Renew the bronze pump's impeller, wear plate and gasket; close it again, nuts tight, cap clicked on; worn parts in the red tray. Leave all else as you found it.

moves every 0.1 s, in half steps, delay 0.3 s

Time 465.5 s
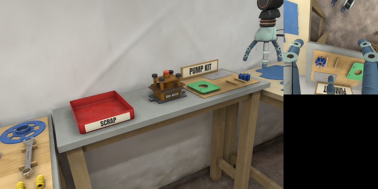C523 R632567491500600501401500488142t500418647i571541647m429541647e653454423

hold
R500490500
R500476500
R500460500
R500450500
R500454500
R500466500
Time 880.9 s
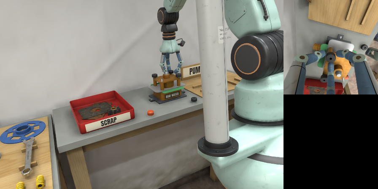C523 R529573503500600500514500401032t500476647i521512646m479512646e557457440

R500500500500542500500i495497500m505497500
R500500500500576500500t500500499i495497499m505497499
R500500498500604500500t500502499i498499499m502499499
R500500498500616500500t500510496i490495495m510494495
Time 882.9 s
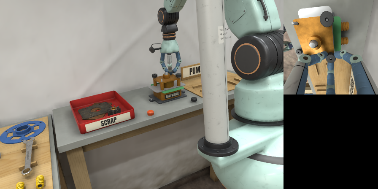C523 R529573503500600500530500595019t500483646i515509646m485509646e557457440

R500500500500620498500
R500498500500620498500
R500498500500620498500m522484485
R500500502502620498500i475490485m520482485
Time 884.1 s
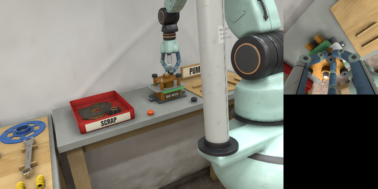C523 R529573503500600500578500437019t500483646i516503645m487514646e557457440

R497500494500500500500
R497500494500502500500i475502488m516471483
R495500491498518500500
R495500491498548498500t501519490i475503488m516470483
R495500491500556498500
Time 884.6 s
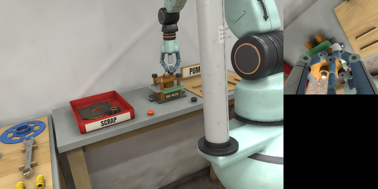C523 R529573503500600500579500438019t500483646i515504645m486513646e557457440

R495500491500532500500i474505488
hold
hold
R498500498500500500500
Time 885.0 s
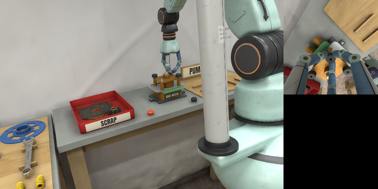C523 R529573503500600500558500418019t500483646i516504645m487513646e557457440

hold
hold
hold
R500500500500500500500
hold
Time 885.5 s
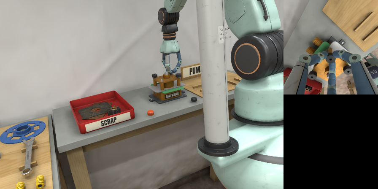C523 R529573503500600500557500418019t500483646i516505645m487513646e557457440

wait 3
R496500498t500510496i486501495m509484493
R495500493t500501500i500499500m501500500
R495500491498504500500t500498500i502501500m498501500
R495500493t500496499i502503499m495502500
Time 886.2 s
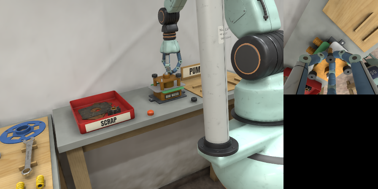C523 R529573503500600500558500418019t500483646i515506645m486513647e557457440

Rt500493499i504506500m491502500
Rt500493499i504507500m492501500
Rt500496500i503508500m494499500
Ri501505500m493499501
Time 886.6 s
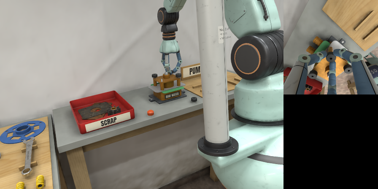C523 R529573503500600500556500417025t500480647i520505646m485514647e557457440

Ri499502501m492499502
Rm491499502
R498490498m490500502
R498470498m489500502
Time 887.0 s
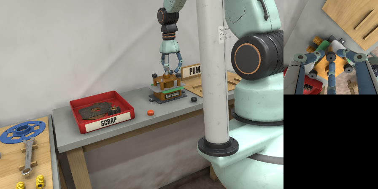C523 R529573502500600499556499417034t500474646i524513646m483513645e556457440

R501458494502490500500
R507458491500474500500m499501500
R514466483500452500500m504501499
R519484474500430500500
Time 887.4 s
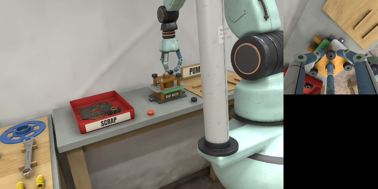C523 R528570502500600499556499417037t500474646i523513647m475512647e557456439

R522496466500414500500
R522500464500406500500m502500500
R522500464500404502500
R524500464498404500500
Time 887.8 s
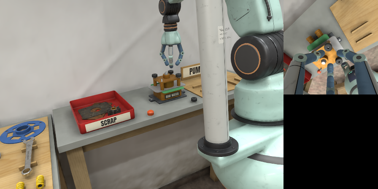C523 R531563499500600500581500441037t500474646i523513647m475513647e560452433

R524500464498404500500
R524500462500402500500
R524500462500404502500
R524500462498404500500
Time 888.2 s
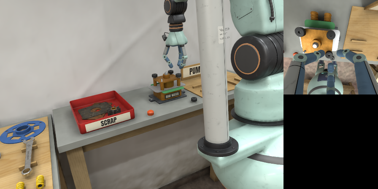C523 R536563491500600500600500508036t500474646i523513647m477513647e563449426

R524500464498402500500
R524500464500402500500
R524506464500404500500
R524516464500406500500
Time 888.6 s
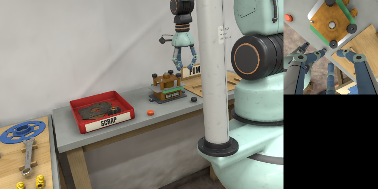C523 R541563483500600500569499572036t500474646i523513647m477513647e566446420

R522534468498414500500
R517556474498426500500
R512574479500444500500
R508582487500466500500
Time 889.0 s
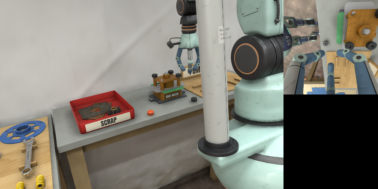C523 R547565475500600501504499600036t500474646i523513647m477513647e569444414

R505572494500484500500
R502554498
R500530500
hold
